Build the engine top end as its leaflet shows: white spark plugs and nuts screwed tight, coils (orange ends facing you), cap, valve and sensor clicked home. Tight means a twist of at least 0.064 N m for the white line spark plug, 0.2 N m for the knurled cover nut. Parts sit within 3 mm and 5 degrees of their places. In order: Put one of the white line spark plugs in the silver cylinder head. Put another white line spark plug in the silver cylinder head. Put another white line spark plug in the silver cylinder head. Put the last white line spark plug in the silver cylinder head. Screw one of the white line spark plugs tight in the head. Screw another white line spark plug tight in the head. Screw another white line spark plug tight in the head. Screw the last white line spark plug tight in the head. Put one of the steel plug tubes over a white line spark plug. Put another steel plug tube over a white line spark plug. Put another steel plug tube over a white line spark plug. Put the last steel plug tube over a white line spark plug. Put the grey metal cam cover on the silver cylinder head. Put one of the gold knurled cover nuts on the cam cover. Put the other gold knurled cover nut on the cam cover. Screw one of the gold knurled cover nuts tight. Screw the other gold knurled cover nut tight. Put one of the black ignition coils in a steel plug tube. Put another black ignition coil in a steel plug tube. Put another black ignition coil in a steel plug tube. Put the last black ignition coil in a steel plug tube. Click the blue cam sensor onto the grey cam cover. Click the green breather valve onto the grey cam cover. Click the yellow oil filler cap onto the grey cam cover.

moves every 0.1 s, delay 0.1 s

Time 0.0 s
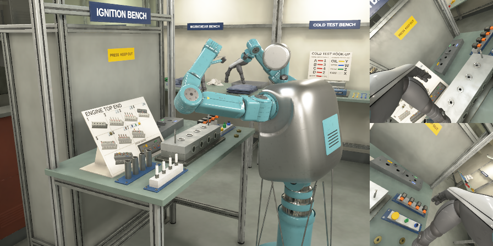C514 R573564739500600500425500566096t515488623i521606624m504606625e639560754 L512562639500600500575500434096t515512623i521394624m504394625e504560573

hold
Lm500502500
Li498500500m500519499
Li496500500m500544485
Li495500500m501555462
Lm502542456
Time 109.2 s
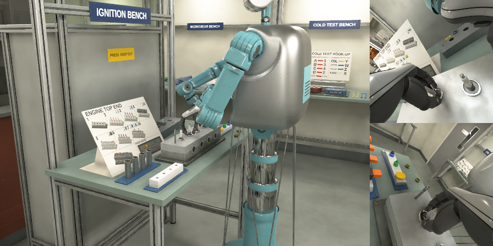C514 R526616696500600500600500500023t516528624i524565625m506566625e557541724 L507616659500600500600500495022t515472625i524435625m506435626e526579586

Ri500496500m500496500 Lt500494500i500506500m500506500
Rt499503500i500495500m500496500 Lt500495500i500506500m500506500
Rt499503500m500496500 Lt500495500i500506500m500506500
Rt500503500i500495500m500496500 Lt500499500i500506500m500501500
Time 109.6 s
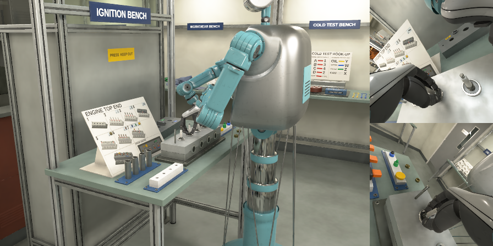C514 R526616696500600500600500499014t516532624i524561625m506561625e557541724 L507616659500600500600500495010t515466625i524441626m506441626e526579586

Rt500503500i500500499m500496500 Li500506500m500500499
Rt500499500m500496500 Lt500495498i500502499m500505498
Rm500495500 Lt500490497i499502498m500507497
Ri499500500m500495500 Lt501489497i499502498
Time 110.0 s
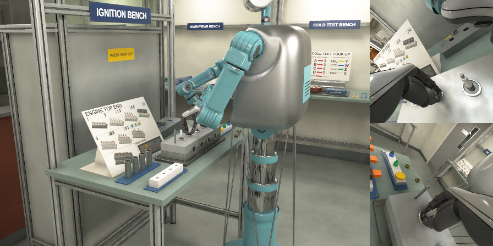C514 R526616696500600500600500499010t515534624i524560625m506556625e557541724 L507616659500600500600500495007t515466625i525446626m506441626e526579586

R500500500500509500500t500501500i499501500m500499499 L500500500500508500500
R499500500500529500500t501505499i499499500m500499499 L500500500500529500500t500491498i499503499e479490475
R499501501500547500500t501509498i499497499m500498498 L500500500500547500500
R499501501500554500500t501509498i500496499m500497498e524505526 L500500500500554500500
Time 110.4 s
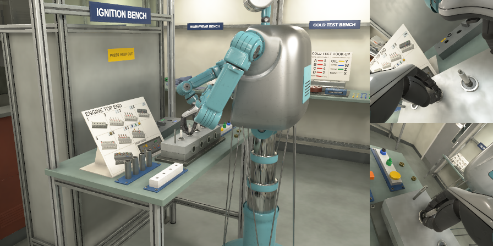C514 R526616696500600500598500481009t515534624i523561625m506554625e559542726 L507616659500600500597500477006t516464625i524445625m507442626e522577581

R500500501500555500500i500495498m500497498 L501500499500555500500t500489496i499504498m499507497
R500500501500555500500t502507498 L501500499500555499500t500488496i499505498e463463470
R501500501499555500500t502507498i499495499m500497499 L501500499500555499500
R501500501499553500500e542502529 L501500499501553499500m500508497
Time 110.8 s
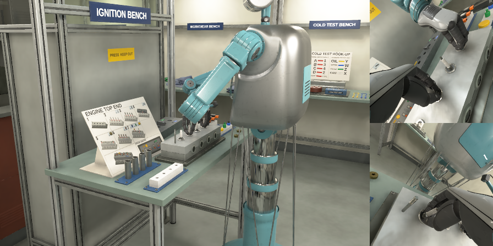C514 R526616696500600501554501416004t514536624i524559624m506553624e571544737 L507616659499600499551499414006t516464625i524445625m506442626e507565566

R501500501500550500500t503508498 L501500498501551499500
R502500500500547500500m499497499 L500500498500547499500
R502501500500544501500 L500500499500543499500
R502501500500543501500 L499500499499542499500
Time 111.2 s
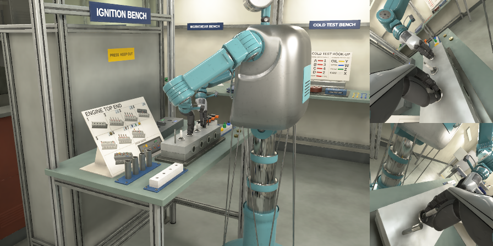C514 R526616697501600501482501402004t514537624i524559625m506552624e588545748 L507616659499600500478499402005t516464624i524445625m507442626e494548567

R503501499499543501500t504508497i499494498m500499500e533510505 L499500499499543499500
R502501497499543501500e538527494 L499500499500545499500
R502500497500546501500e540542481 L500500499500547499500
R502500497500549500500 L500500499500549500500
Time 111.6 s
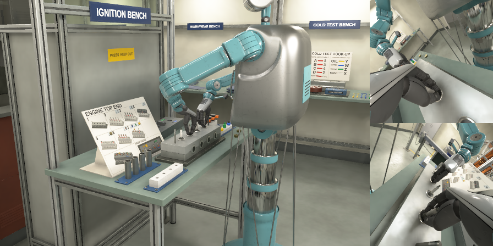C514 R526616697501600500427501431002t513537623i524558625m506550623e602549749 L507616659500600500425500434005t516464625i524445625m507442626e490544578

R502500497500552501500e525541468 L499500499500552500500
R501500497501554501500 L499500499500554500500
R501500497501556501500t506509497 L499500499500555501500e510491553
R500500497501556501500 L499500499500556501500
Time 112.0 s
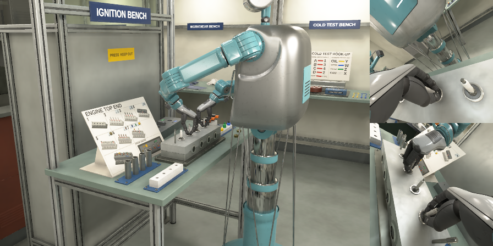C514 R527616697501600500400501500002t513537623i524558625m506550624e613567737 L506616659500600500400500504005t516464625i524445625m507442626e492544598

R500500497501556501500 L499500500499556501500t499490497i499503499m499507497
R500500497501554500500e479526443 L499500500499554500500t499492497m499506497e514489537
R499499496501537500500 L499499500499536500500t499490497
R499499497501516500500 L499499500500515500500t499491497m500505498
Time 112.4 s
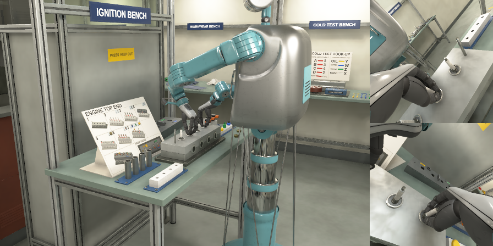C514 R527616697500600499431501573002t513537623i524558625m506550624e608580714 L506616659500600500434500575006t516465625i524445625m506443626e498540617

hold
hold
Rt506508498 Lt499492498i499502499m500505498
R498499498500498500500t502503499i499498499 L499500499500499500500t500497499i500501500m500502499
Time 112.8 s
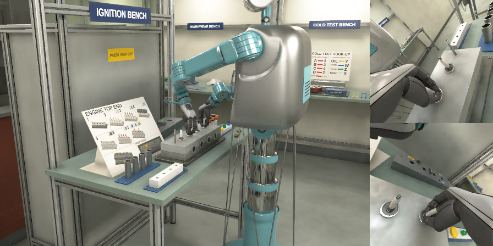C514 R528616697500600500443500582002t513537623i524558625m506550624e606582710 L506616659500600500445500584006t516465625i524445625m506443626e499539619

R498499498500497500500t500499500i500501500 L499500499500497500500t500501500i500499500m499500500
R498500498500492500500t500499500i500501500m500501500 L499500499500493500500t500501500i500499500m500499500
R498500499500474500500t500498500i500502500m500503500 L500500499500475501500t500502500i500498500m500498500
R498500499500456500500t501498500i500502500m500504500 L500500499500457501500t500502500i500497500m500498500
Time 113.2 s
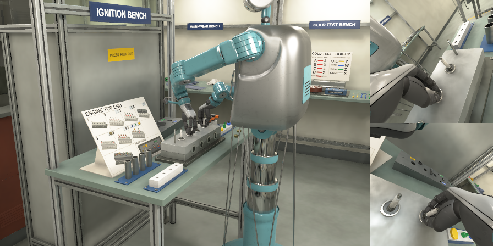C514 R527616697500600500439500579004t513536623i524560625m506550623e607581711 L506616659500600500441500581009t515466625i524445625m506441627e499539618

R498499499500446500500t501495500i500504500m500507501e515472554 L501500499500447500500t500504500i500495500m500495499e485506464
R498499499500444500500t501493500i500506500m500516502 L501501500501445499500t500505500i500492500m500493499
R498500499499444500500t501494501i500506500m501518502 L501500500501445499500
R499500499499444499500t501497501i500502500 L501500499501445499500m500498499e488504447
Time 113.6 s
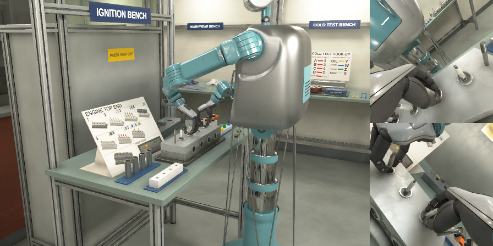C514 R527616697500600501402500520014t514531623i524564625m506557624e613571731 L506616658499600500403499523017t515470625i524439625m506436626e493541604

R500499500499446500500m501503501 L501500499501446499500i500498500
R499499500499449500500m500498500e475462528 L501500500501449499500m500501500
R499499501499453500500m500497500 L502499501501453500500
R498499501499456500500m500498500 L502500500500456500500
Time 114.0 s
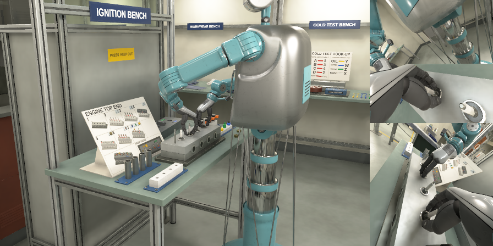C514 R527616696501600501416501445024t514528624i524566625m507568625e607555746 L506616658499600499415499448023t515472625i524435625m506434625e489542583

R499500500499458500500t501500500 L502500500501458499500
R499499499499458501500 L502500501501460499500e508510473
R499499499499459500500 L503499501501461499500e519529473
R499500498500457500500 L502500501501458500500e528540476
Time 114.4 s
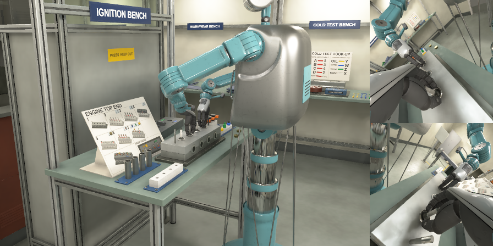C514 R526616697500600500464500407023t515528624i524566625m507566625e595550747 L507616658500600499461499408023t515472625i524435625m506434626e490543571

R500500498500454500500 L500500500500453501500
R500499499500451500500 L499500501500450501500
R500500500501448500500 L499500502501447501500
R500500499501446500500e456490471 L499500502501445501500
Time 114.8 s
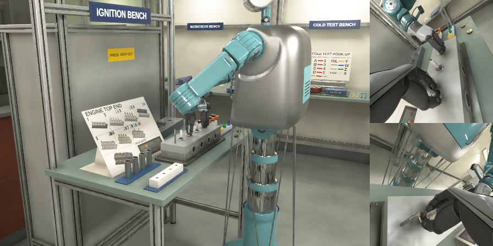C514 R526616696500600499530500405023t515528624i524566625m507566625e579549740 L507616659500600499526499403023t515472625i524435625m506434626e502559564

R500500499501445500500 L499500501500444501500
R500500500501445500500e465488471 L499500501499444500500
R500501500501445500500 L500501501499445500500
R500500500501451500500 L501500500499452501500e530518543
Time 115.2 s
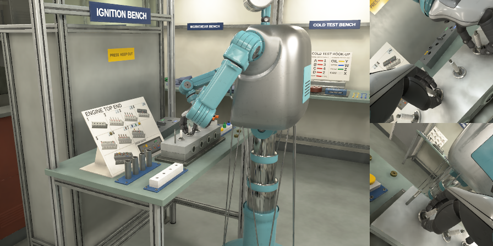C514 R526616695500600499590500455023t515528624i524566625m507566625e563545729 L506616659501600501588500452023t515472625i524435625m506434626e518574574

R500500500501472500500 L502500499499472501500
R500500500501491500500 L502501500499490500500
hold
L501500500499500500500
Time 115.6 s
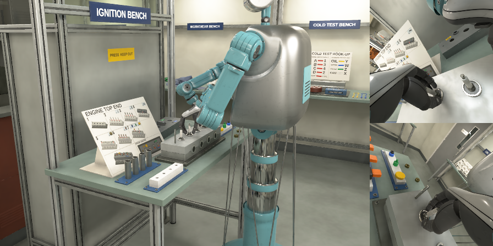C514 R526616696500600499600500499023t515528624i524566625m507566625e558543723 L507616659500600501600500496023t515472625i524435625m506434626e526579585

hold
L500500500
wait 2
L500501500
hold
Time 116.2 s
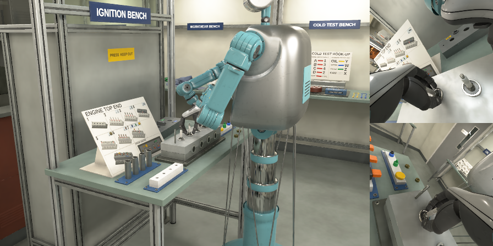C514 R526616695500600500600500499023t515528624i524566625m507566625e558543723 L507616659500600500600500496023t515472625i524435625m506434626e526579586

L500501500
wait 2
Rt500501500m500499500 Lt500497500m500502500
Rt500505500i500496500m500495500 Lt500493500i500504501m500505500
Li500504501m500505500
Rt500504500m500495500 Lt500494500i500505500m500506500
